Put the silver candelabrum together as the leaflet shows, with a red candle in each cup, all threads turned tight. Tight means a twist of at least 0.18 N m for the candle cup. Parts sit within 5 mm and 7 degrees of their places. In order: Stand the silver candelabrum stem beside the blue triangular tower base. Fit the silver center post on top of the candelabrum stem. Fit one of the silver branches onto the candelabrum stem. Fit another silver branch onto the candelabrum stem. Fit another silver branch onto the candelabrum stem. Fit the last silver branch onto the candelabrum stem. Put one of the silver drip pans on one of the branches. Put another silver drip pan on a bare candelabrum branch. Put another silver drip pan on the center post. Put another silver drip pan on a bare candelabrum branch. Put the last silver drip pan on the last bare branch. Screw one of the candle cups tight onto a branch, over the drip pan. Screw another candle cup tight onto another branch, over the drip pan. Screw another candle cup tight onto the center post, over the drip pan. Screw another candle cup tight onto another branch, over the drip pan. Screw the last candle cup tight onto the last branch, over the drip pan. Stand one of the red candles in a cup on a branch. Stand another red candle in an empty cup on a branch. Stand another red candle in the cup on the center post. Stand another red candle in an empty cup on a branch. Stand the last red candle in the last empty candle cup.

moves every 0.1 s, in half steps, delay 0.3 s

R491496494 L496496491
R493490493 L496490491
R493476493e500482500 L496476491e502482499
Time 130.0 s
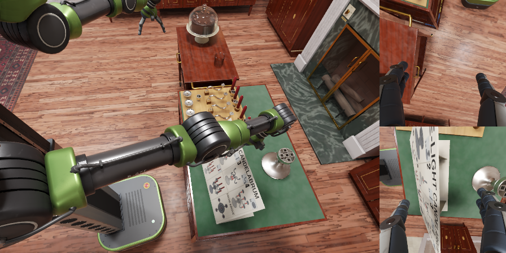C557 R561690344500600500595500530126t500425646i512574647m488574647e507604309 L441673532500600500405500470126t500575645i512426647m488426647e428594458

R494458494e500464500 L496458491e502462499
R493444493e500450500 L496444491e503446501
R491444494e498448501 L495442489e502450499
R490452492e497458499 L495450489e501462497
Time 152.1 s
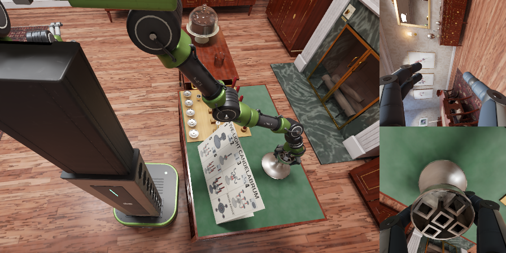C557 R623732353500600500424500565053t500459645i512528646m488529646e532639365 L342645472477518596504598482080t500549646i512452647m488452647e372654345

hold
hold
R497478499
R497460502
R489440509498506497500
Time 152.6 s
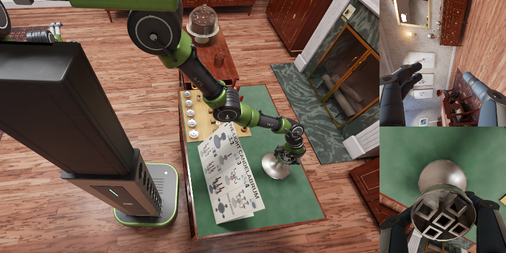C557 R624732353499600501424499565047t500463644i512527645m488528645e532639365 L342645472477518596504598482080t500549646i512452647m488452647e372654345

R481424525499516496500
R463424546499532496500
R442420565501546497500
R432442579499554498500
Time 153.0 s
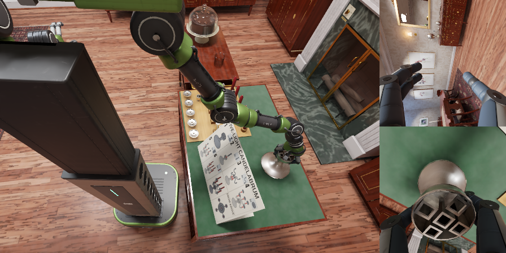C557 R622728354499600500426499567048t500463644i512527645m488528645e526643365 L343645472477518596503598482080t500549646i512452647m488452647e372654346

R433464580500556500500
R443496567500548500500
R458516549500536500500
R477526527500522500500
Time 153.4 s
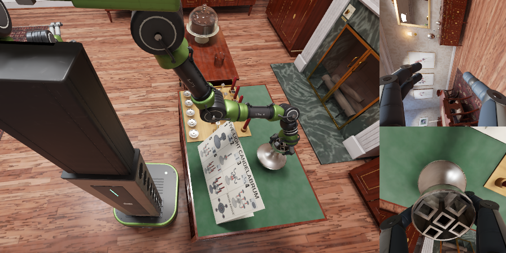C557 R612721366500600500447500585048t500463644i512527645m488528645e518647370 L342645472477518596504598482080t500549646i512452647m488452647e372654346

R489528512
R496522501
R496514498
R499504498
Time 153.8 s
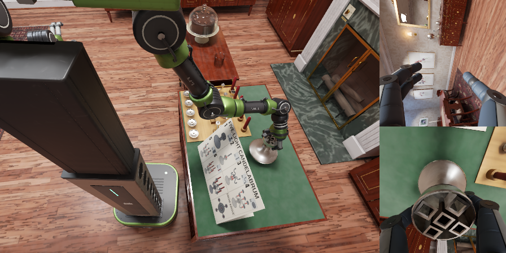C557 R607728373500600500462500592047t500463644i512527645m488528645e518647373 L343645472477518596503598482080t500549646i512452647m488452647e372654345

R497512499t500518496i500487497m500486497
R497508499t500506499i500495499m500495499
Rt500499500i500501500m500501500
Rt500499500i500502500m500502500
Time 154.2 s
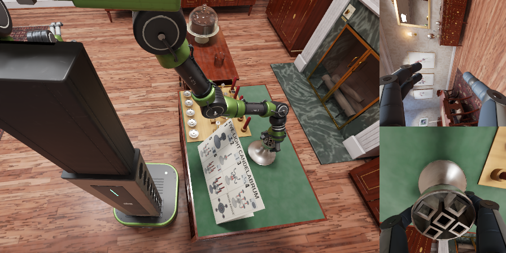C557 R607732372500600500462500593048t500463644i512527645m488528645e520646373 L342645472477518596504598482080t500549646i512452647m488452647e372654345

Rt500499500i500503500m500503500
Rt500498500i500504500m500503500
Rt500489501i500517501m500516501
Rt500479500i500527501m500523501
